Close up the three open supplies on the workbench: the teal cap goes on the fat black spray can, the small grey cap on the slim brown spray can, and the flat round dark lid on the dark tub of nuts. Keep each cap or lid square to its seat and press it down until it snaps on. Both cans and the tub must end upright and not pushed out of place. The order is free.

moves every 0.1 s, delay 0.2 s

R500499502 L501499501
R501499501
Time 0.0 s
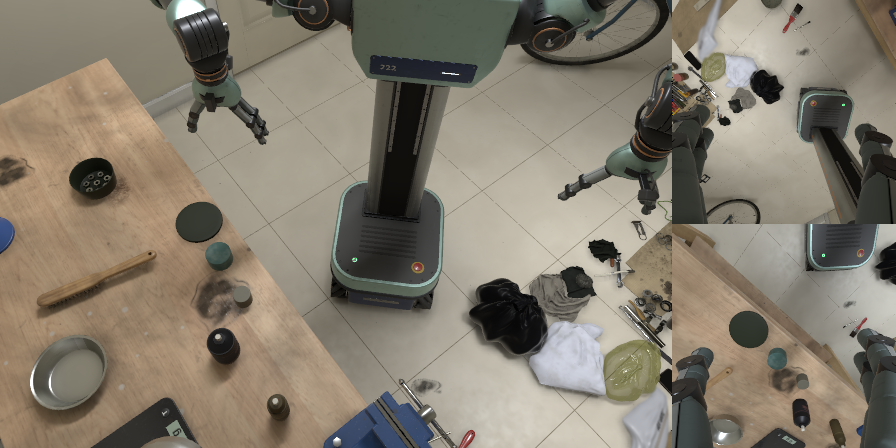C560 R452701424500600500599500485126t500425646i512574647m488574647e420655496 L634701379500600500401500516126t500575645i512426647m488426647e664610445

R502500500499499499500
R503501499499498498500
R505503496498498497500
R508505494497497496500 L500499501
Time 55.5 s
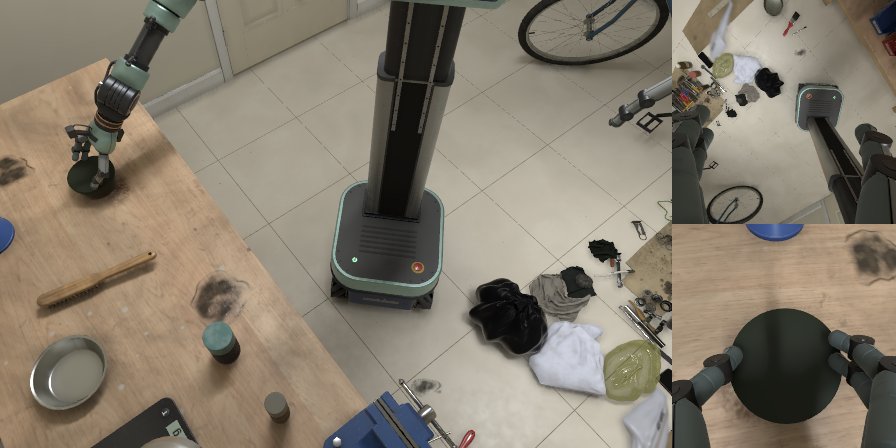C560 R355754439444577471446493584078t500454645i512548647m488551646e434665502 L635650380500600500401500516126t500575645i512426647m488426647e663558445

R505527508t500493500
Rt500491501m500492502
Rt500489501m500490502
Rt500488501m500489502
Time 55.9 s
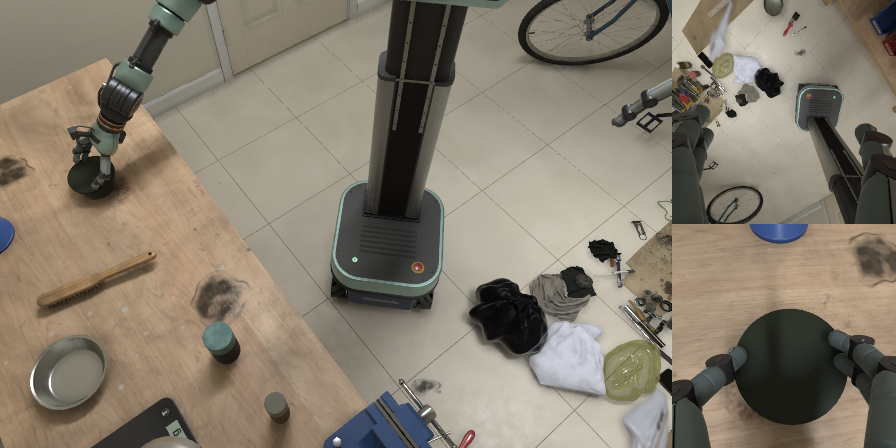C560 R356754439443576469445493583077t500457645i512548647m488554645e435666502 L636650380499600500401499516126t500575645i512426647m488426647e663558445

R504526509t500487501m500488502
R502519508t500486501m500487502
R500512507m500487502
R499504504t500492500m500493501
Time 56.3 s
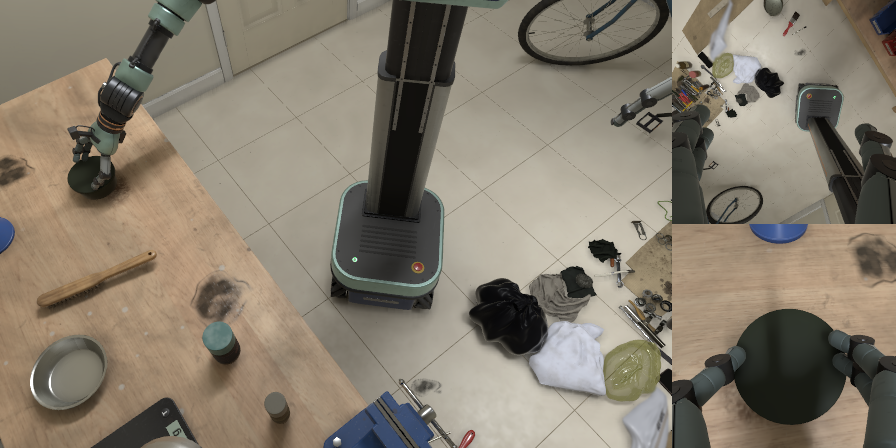C560 R356754439443576469445493583078t500455645i512548647m488552646e435665502 L635650380500600500401500516126t500575645i512426647m488426647e663558445

R499498502t500503500i500496500
R500495500t500511500i500492500m500495500
R500493500t500512500m500495500
R502493501t500501501i500501501m500503501
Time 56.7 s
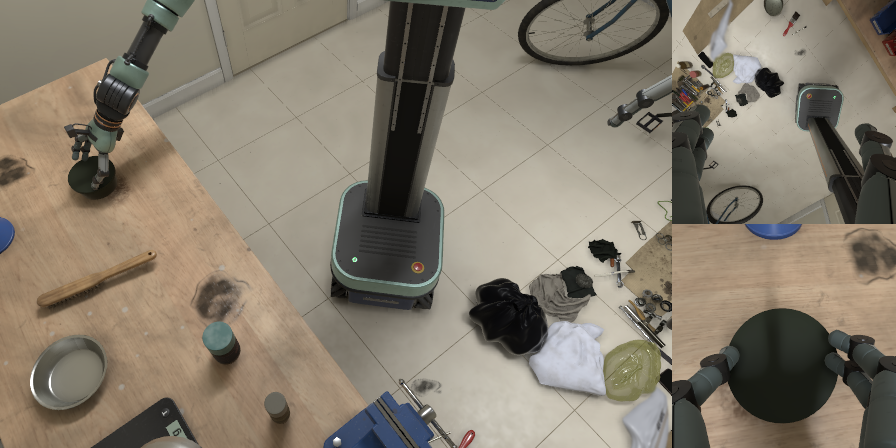C560 R355753440445579472446493584078t500451646i512547647m488545647e433662504 L633650379500600500401500516126t500575645i512426647m488426647e663558445

Rt500483501i500517501m500517501
Rt500473500i500526500m500525500
Ri500523499m500522499
Rt500485498
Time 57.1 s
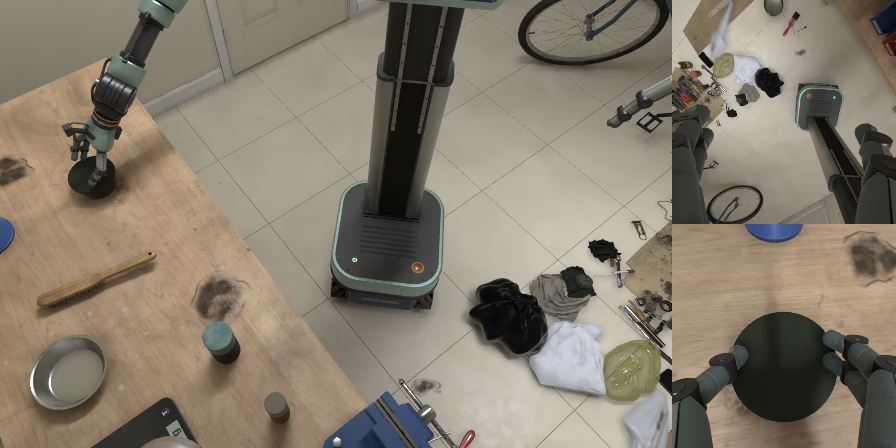C560 R355751440445579472446493584084t500450647i512551648m488552648e432661505 L634650379500600500401500516126t500575645i512426647m488426647e663558446

Rt500492499
Rt500495499
Rt500498499
Rt500501500
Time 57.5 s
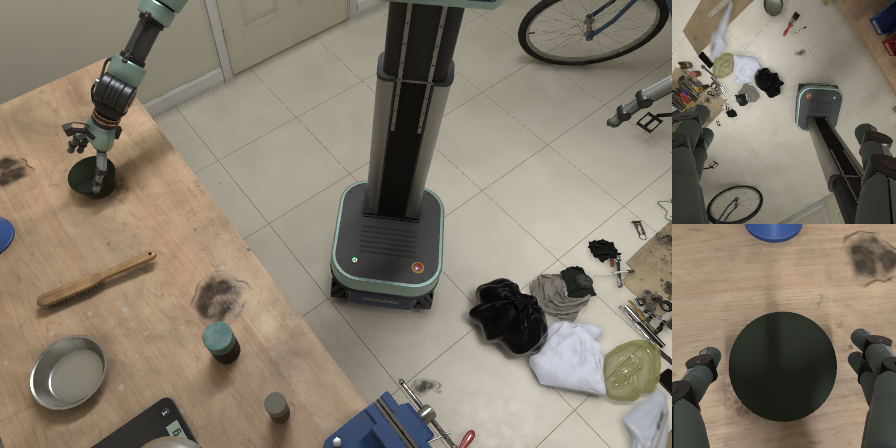C560 R355752440445579472446492584122t500430646i512569647m488569647e432661505 L633650379500600500401500516126t500575645i512426647m488426647e663558445

R501499501t500501500
R500503501
R500508501499500499500
R500510501 L501500501
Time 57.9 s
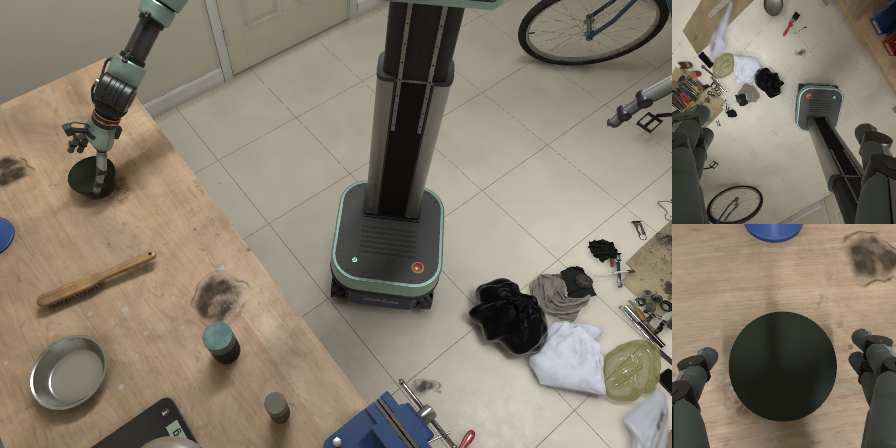C560 R355752440445579472446492584122t500430646i512569647m488569647e433661504 L634650379500600500401500516126t500575645i512426647m488426647e663558445

R501509501499500500500
R501506501
R501501501
hold
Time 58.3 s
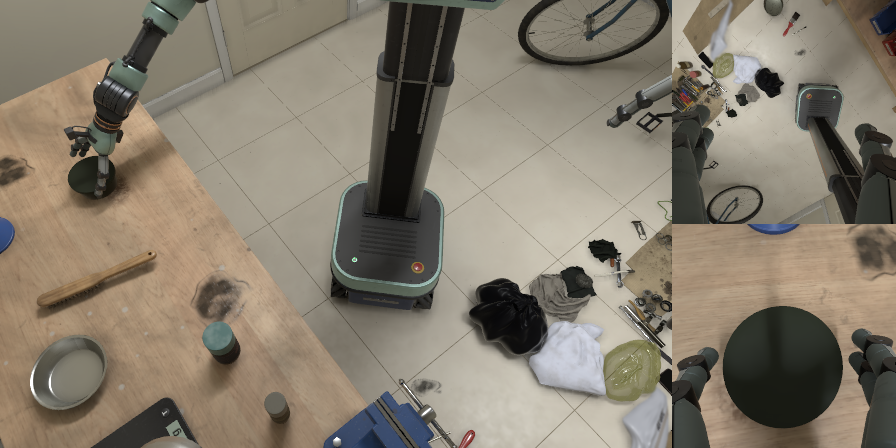C560 R355756440446579471446494584122t500430645i512569647m488569647e435665502 L633650379500600500401500516126t500575645i512426647m488426647e663558445

hold
Rt500504500i500497499m500497499
Rt500505500i500490499m500490499
Ri500491500
Rt500503500i500495500m500496500
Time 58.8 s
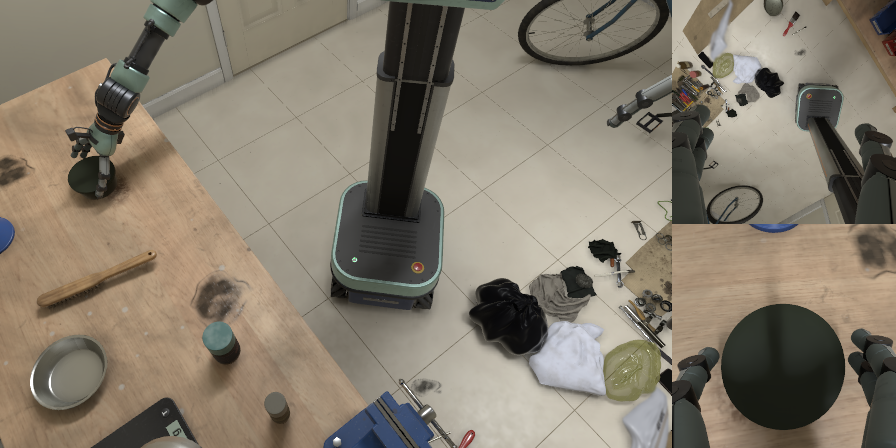C560 R355756440446579471446494584115t500433646i512565647m488565647e435665502 L634650379500600500401500516126t500575645i512426647m488426647e663558445

Rt500500501
Rt500504501i500498500m500497501
Ri500497501m500496501
R501497501t500506501i500496501m500494501
R501496501i500496501m500493501
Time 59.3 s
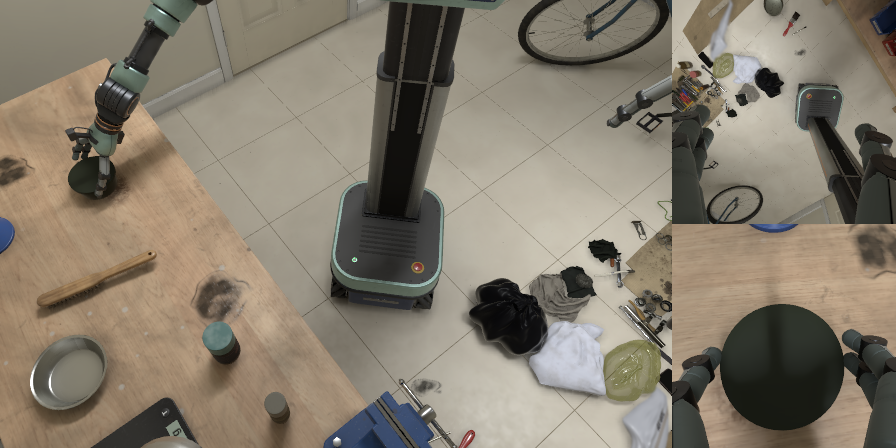C560 R355756440446579471446494584109t500435646i512559647m488562646e435665502 L634650379500600500401500516126t500575645i512426647m488426647e663558445

R501494501i500497500
R501494501
Rt500505501i500498500m500493501
Rm500492501
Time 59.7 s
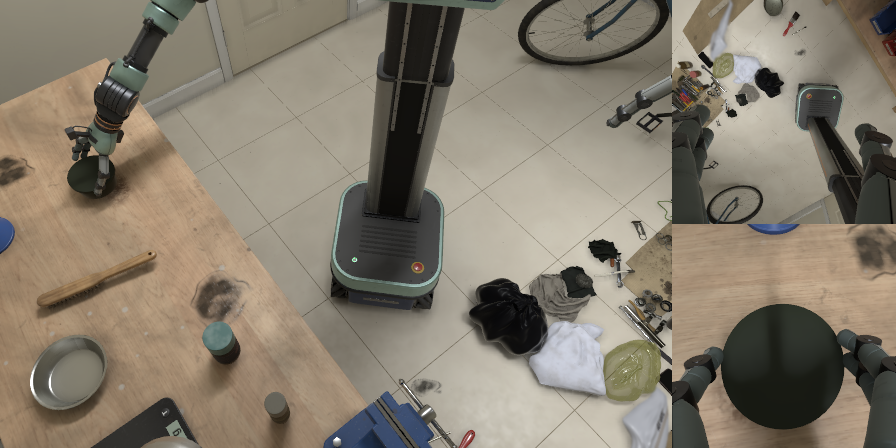C560 R355755440446579471446494584106t500435646i512555647m488562646e434664503 L633650379500600500401500516126t500575645i512426647m488426647e663558445

hold
hold
hold
R501500501
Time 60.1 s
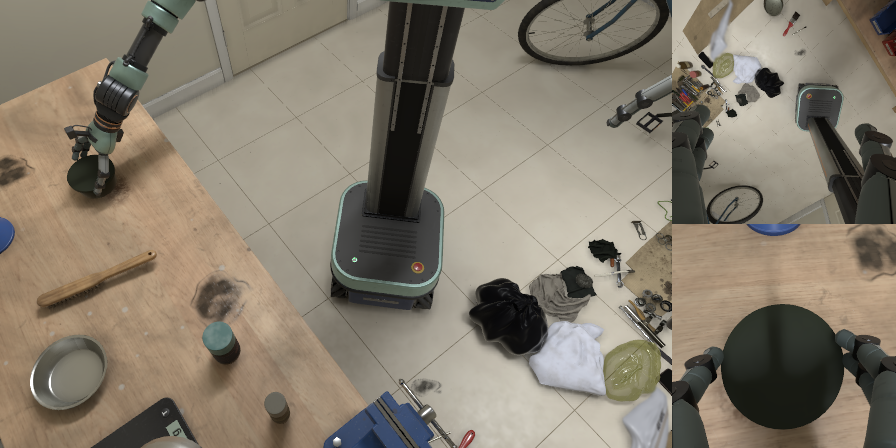C560 R355755440446579471446494584106t500435646i512554647m488562646e434664503 L633650379500600500401500516126t500575645i512426647m488426647e663558445

R501502501t500510501i500497500m500490501
R501503501t500515501i500493500m500486501
R501503500t500511501i500495500m500489501
Rt500502501i500501500m500495501
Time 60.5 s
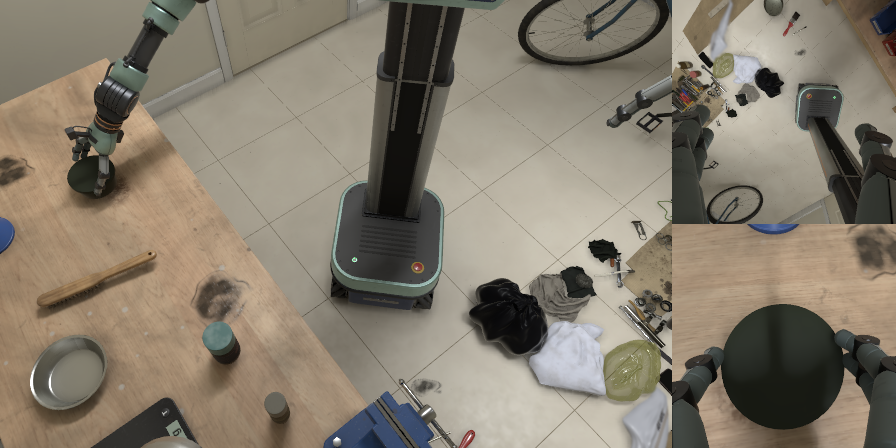C560 R354756440446579471446494584103t500437646i512552647m488563646e434665502 L633650379500600500401500516126t500575645i512426647m488426647e663558445

Rt500496500i500506500m500499501
R501500501t500495500i500507500m500500501
Rt500495500i500507500m500502501
Rt500495500i500506500m500503500
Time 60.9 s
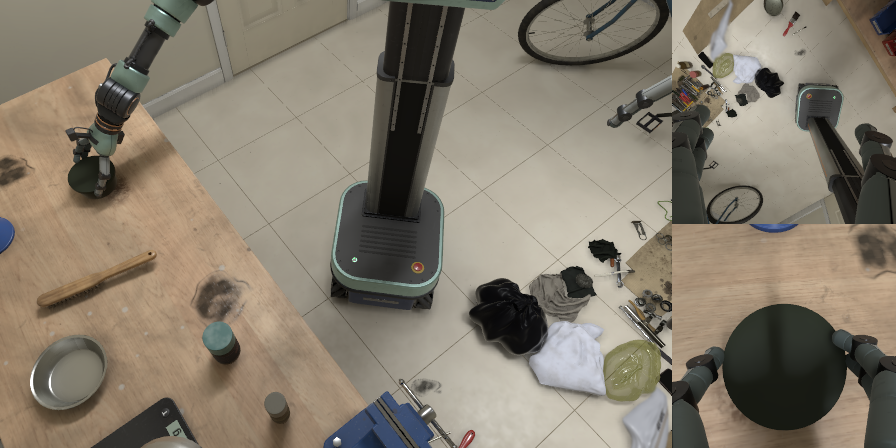C560 R355756440446579471446494584107t500435646i512554648m488565646e435666502 L634650379500600500401500516126t500575645i512426647m488426647e663558445

Rt500491499i500515500m500509500
Rt500494499i500515499m500507500
Rt500496500
hold
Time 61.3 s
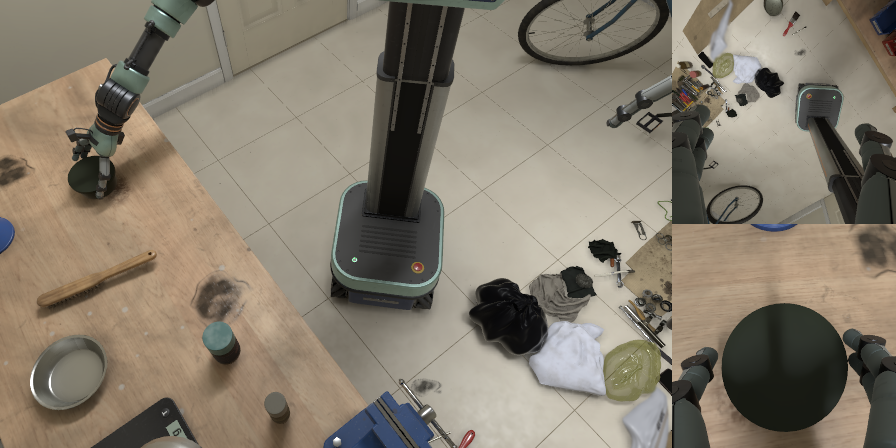C560 R355757440446579471446494584126t500426645i512568648m488573646e435666502 L634650379500600500401500516126t500575645i512426647m488426647e663558445

hold
Rt500501500
Ri500501500
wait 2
R501494501
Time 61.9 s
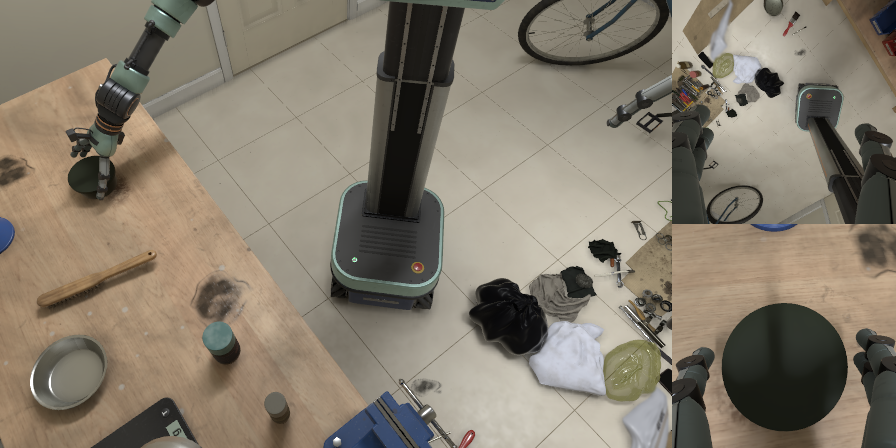C560 R355757440446579471446494584126t500426646i512573647m488573646e435666502 L634650379500600500401500516126t500575645i512426647m488426647e663558445

R501487501
R500477501
R500469498t500499500i500501500m500501500
R500462491
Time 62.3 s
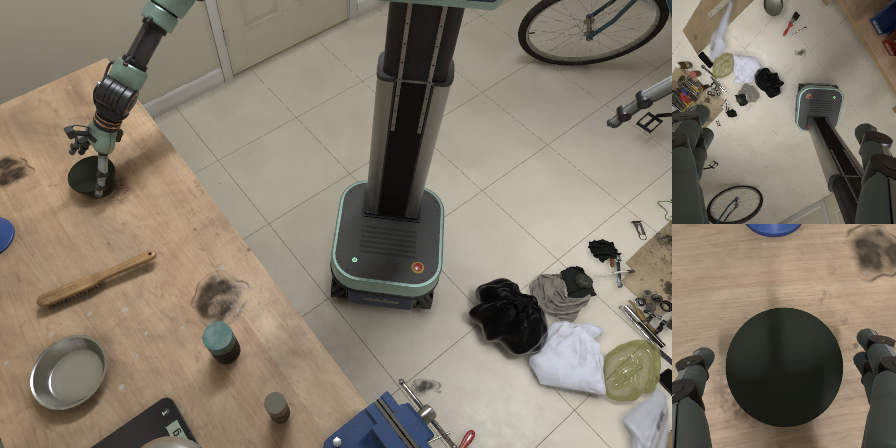C560 R354752440446579471446494584126t500426645i512573647m488573646e432661504 L634650379500600500401500516126t500575645i512426647m488426647e663558445

R499461484
R498465478
R498473476
R499483482
